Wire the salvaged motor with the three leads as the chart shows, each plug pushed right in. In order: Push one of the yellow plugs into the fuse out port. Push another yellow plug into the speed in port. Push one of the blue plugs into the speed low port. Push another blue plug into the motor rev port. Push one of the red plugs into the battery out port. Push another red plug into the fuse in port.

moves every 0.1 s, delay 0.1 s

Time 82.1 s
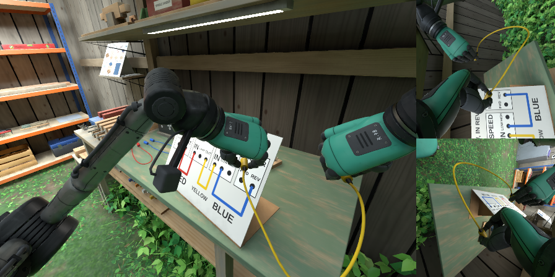C526 R561555318540574554408534521004t516533624i516560626m507545565r490543557l479542552e611558243 L517554327513580559402500521004t515467624i516441626m507456565r490458557l478459552e424567301 E517516

B496539473
B497531479
B498522485
B498513491
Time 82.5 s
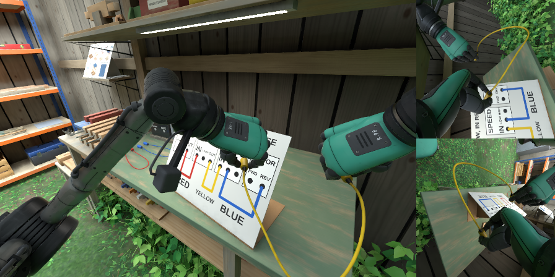C526 R561555318540574554409535521004t516533624i516560626m507545565r490543557l479542552e612558243 L517554327513580559402500521004t515467624i516441626m507456565r490458557l478459552e424567301 E517515

B499506496
B501505498
B502509497
B504515496
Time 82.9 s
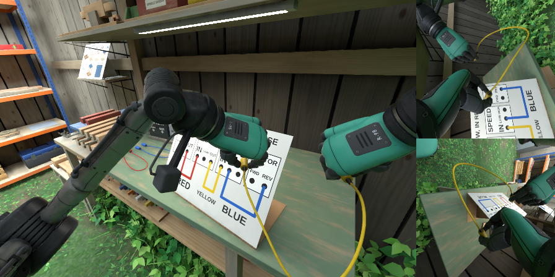C526 R561555318540574554408534521004t516533624i516560626m507545565r490543557l479542552e610558244 L517554327513580559402500521004t515467624i516441626m507456565r490458557l478459552e422567302 E517515

B505522494
B507528492
B508533490
B509538489
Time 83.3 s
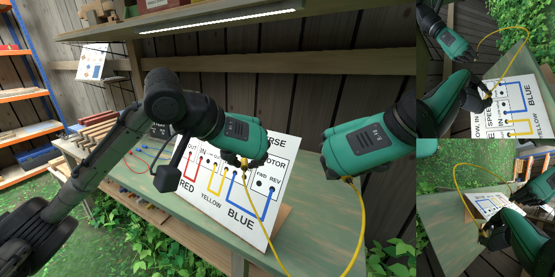C526 R561555318540574554408534521004t516533624i516560626m507545565r490543557l479542552e610558244 L517554327513580559402500521004t515467624i516441626m507456565r490458557l478459552e422567303 E517515

B510544488
B512549486
B513554485
B514558483
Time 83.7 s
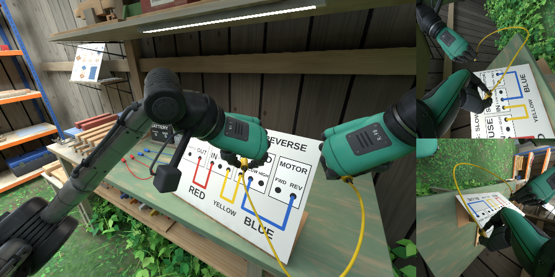C526 R561555318540574554408534521004t516533624i516560626m507545565r490543557l479542552e611558244 L517554327513580559402500521004t515467624i516441626m507456565r490458557l478459552e423567302 E517515

B515561482
B516565481
B517568481
B518570480
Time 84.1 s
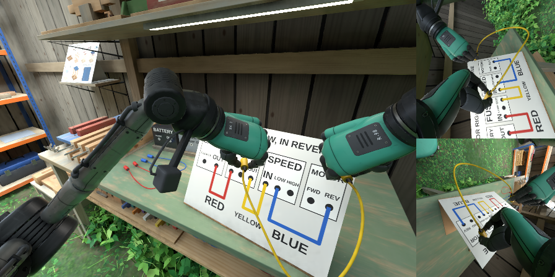C526 R561555318540574554408534521004t516533624i516560626m507545565r490543557l479542552e611558243 L517554327513580559402500521004t515467624i516441626m507456565r490458557l478459552e423567301 E517515

B518572479
B518574478
B519575478
B519575479
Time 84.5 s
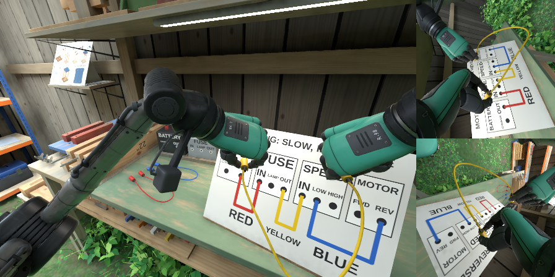C526 R561555318540574554408534521004t516533624i516560626m507545565r490543557l479542552e611558243 L517554327513580559402500521004t515467624i516441626m507456565r490458557l478459552e423567301 E517515

B518575479
B518575478
B519574478
B518572479
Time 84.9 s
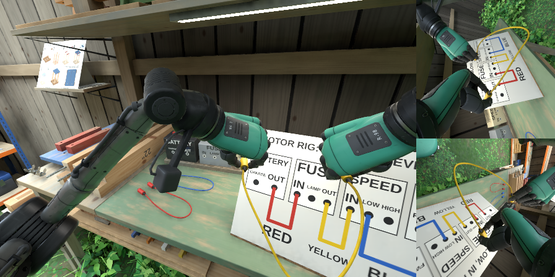C526 R561555318540574554408534521004t516533624i516560626m507545565r490543557l479542552e611558243 L517554327513580559402500521004t515467624i516441626m507456565r490458557l478459552e424567301 E517516

B517569480
B516567481
B516564482
B515561483
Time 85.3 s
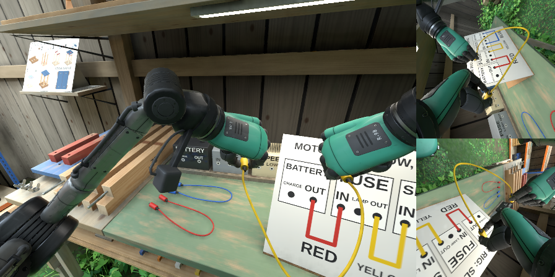C526 R561555318540574554408534521004t516533624i516560626m507545565r490543557l479542552e609558244 L517554327513580559402500521004t515467624i516441626m507456565r490458557l478459552e421567303 E517515

B514557484
B513553485
B512548486
B510542487
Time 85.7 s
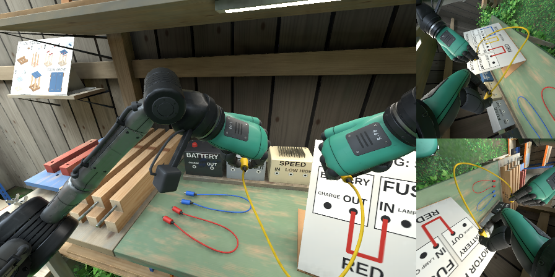C526 R561555318540574554408534521004t516533624i516560626m507545565r490543557l479542552e612558243 L517554327513580559402500521004t515467624i516441626m507456565r490458557l478459552e424567301 E517516

B509537489
B508532491
B506527492
B504520494
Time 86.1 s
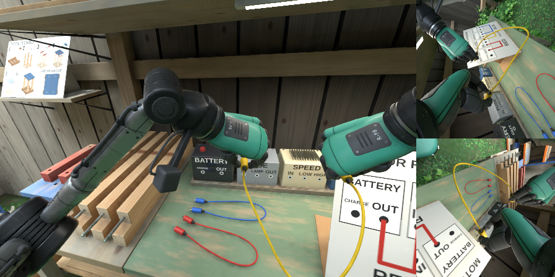C526 R561555318540574554408534521004t516533624i516560626m507545565r490543557l479542552e610558243 L517554327513580559402500521004t515467624i516441626m507456565r490458557l478459552e423567302 E517515

B503514496
B502508498
hold
hold
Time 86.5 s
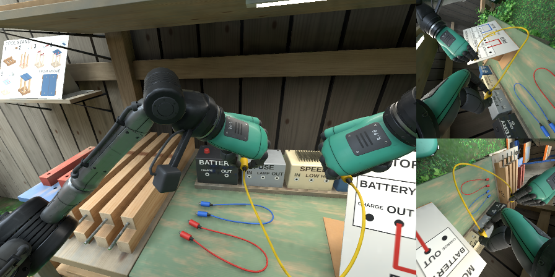C526 R561555318540574554408534521004t516533624i516560626m507545565r490543557l479542552e611558243 L517554327513580559402500521004t515467624i516441626m507456565r490458557l478459552e424567301 E517515

hold
hold
hold
R501501512499500496500 L502511504501497499500
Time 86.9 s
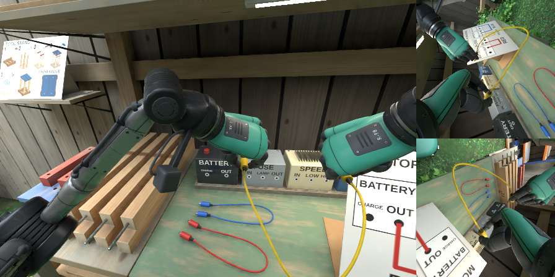C526 R561555318540574554408534521004t516533624i516560626m507545565r490543557l479542552e611558243 L517554327513580559402500521004t515467624i516441626m507456565r490458557l478459552e423567301 E517515

R503502526498499492500 L506524509502495498500
R504503541496498487500 L509538514503492498500i501508497
R505503550496498484500t500509497i501491497 L511545517504490497500
R505504554496498482500t501510497i502490497m500500499 L512550518504489496500t501491498i502509497m500500499
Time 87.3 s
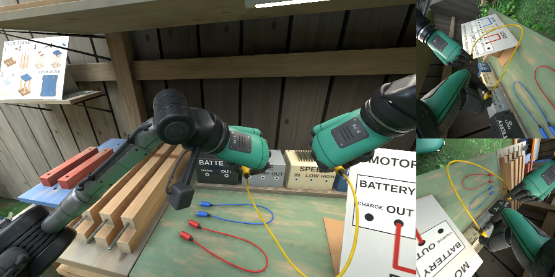C526 R563556330549570552413547518004t516533624i516560626m507545565r490543557l479542552e604553254 L520565331510578562401502513004t515467624i516441626m507456565r490458557l478459552e422573298 E517515

R505506554496498482500t501511497i502488496l500500499 L512551517504489496500t501489497i502510497r500499499
R505514552496498482500t501512496i502487495r499500499 L512551517504489496500t501488496i502512496m500500498l500500499
R505524547496498483500t501514496i502485495m500500499 L512550517505489497500t501487496i502513496
R503538534497498486500t501515495 L512546516505490497500t501486496i502515495
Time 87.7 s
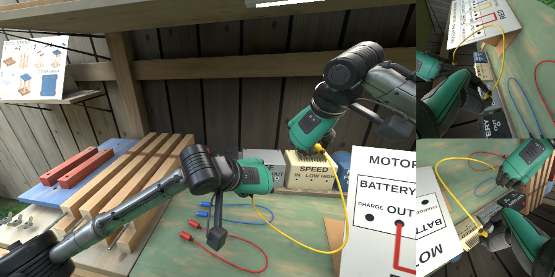C526 R566559349562562548425565513003t516534624i516559626m507545564r490543557l478542551e593547264 L524583338505575566400507499003t515467624i516441626m507455564r490457557l478459552e423581293 E517515

R501547520498498490500 L510540514504491497500r500500499
R500549508499498493500 L508531510503493497500
R500543502500499496500 L506522507502495498500
R499534499500499497500t500512496i502487495 L503511504502497499500
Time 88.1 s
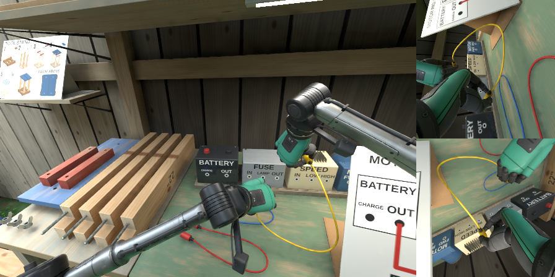C526 R567578359571553547437578508003t516534624i516559626m507545563r489543556l478542551e586553267 L529601344499571570402511486003t515467624i516441626m507456563r490457556l478459551e427590287 E517515

R499524499t500507498i501491497 Lt501490497i502510497m500499499
R499513499t500506499i501492498 L500500500t501494498i501507498m500499500
Rm500500501r500500501l500500501 Lm500500501r500500501l501500501
Rt500507498i501492498
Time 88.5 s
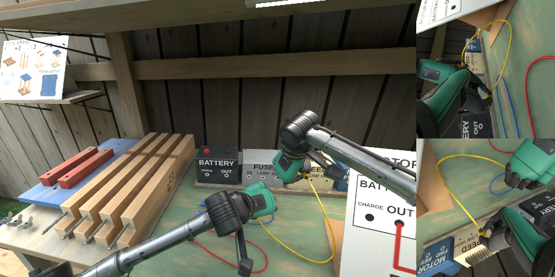C526 R567587359572551547439579507004t516533624i515560626m507545563r489543556l478542551e586556267 L529603345498570571402512485004t515467624i516441626m507455563r490457556l478459551e427591287 E517515

Rm500500502 Li501507498m500501502r500500501
hold
hold
R502513502501501500500
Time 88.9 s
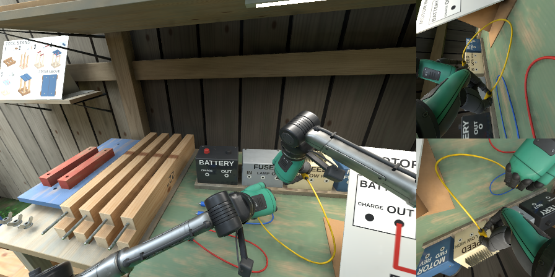C526 R567587359571551548439579507003t516533624i515560626m507545565r490543557l478542552e586556267 L529603345498570571402512485004t516467624i516441626m507456565r490457557l479459552e427591287 E517515

R504526504
R504532506501501499500
R503528507502501499500l501499501
R502520509
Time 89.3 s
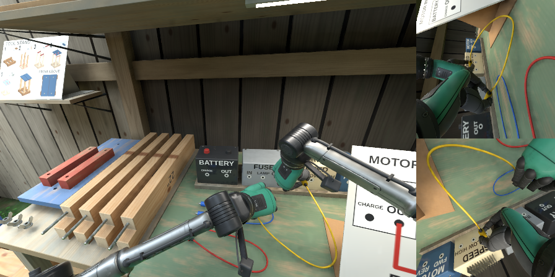C526 R569597361573550547440579510003t515533624i515560626m507545565r490543557l478542552e585560266 L529603345498570571402512485004t516467624i516441626m507456565r490457557l479459552e427591287 E517515

R502511511
R501504508t500508498i501491497
Rt500507498i501492497
hold
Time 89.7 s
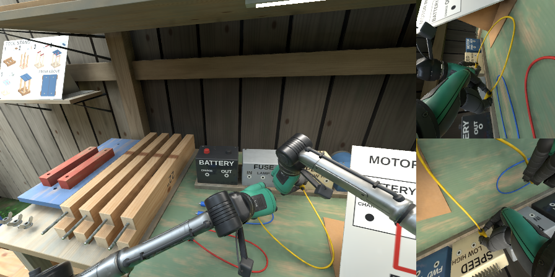C526 R570601365573549547440579511003t515533624i515560626m507545565r490543558l478541553e582561267 L529602345498570571402512485004t516467624i516441626m507456565r490457557l479459552e427591287 E517515

Ri501493498
hold
hold
R498500500t501509497i502490497m500500499l500501499
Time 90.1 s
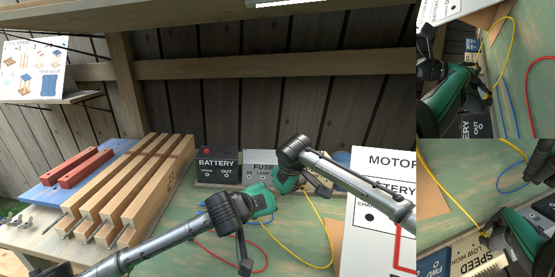C526 R570601365573549547440579511004t515533624i515560626m507545565r490543558l478541553e582561267 L529602345498570571402512485004t516467624i516441626m507456565r490457557l479459552e427591287 E517515

R496501500501500501500r500500499
Rm500500498
R499500501t500509498i501489497l500500499
R500499502r500501499
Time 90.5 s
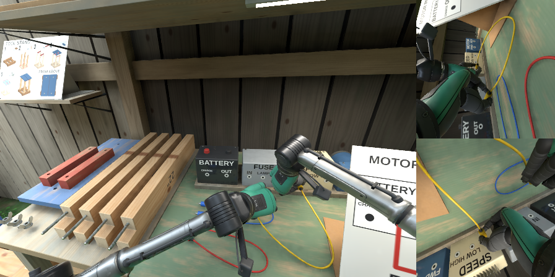C526 R569602365573550548439578511003t516534624i516560626m507545564r490542557l478542552e582561267 L529602345498570571402512485004t516467624i516441626m507456565r490457557l479459552e427591287 E517515

R500499504
R501499505
R501500505
R500499503
